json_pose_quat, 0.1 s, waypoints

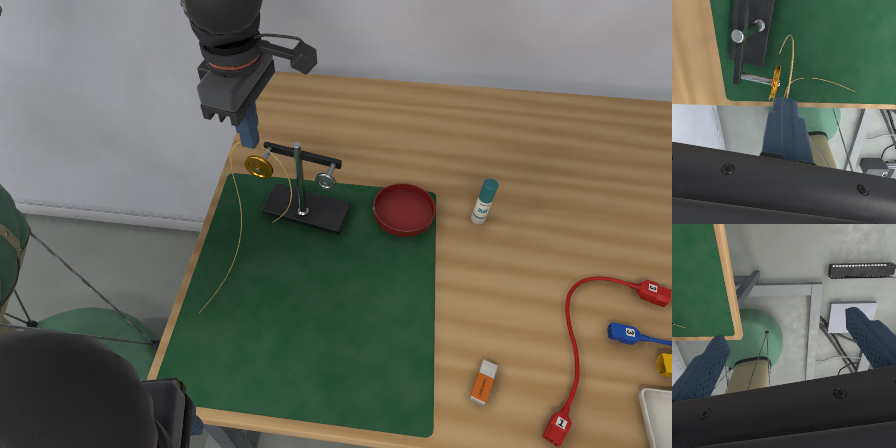R 585 -420 300, 0 0 -100, 0 -100 0, 110. L 613 35 232, 0 0 -100, -40 -92 0, 0. Camera 696 -468 702, 4 59 -80, 100 -8 -1
{"right": {"position": [0.585, -0.420, 0.300], "rotation": [0.001, -1.000, 0.000, 0.001], "gripper": 0.110}, "left": {"position": [0.613, 0.035, 0.232], "rotation": [0.000, -0.979, 0.204, 0.001], "gripper": 0.000}}

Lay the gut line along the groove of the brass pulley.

{"left": {"position": [0.620, 0.040, 0.212], "rotation": [-0.001, -0.960, 0.282, 0.000]}}
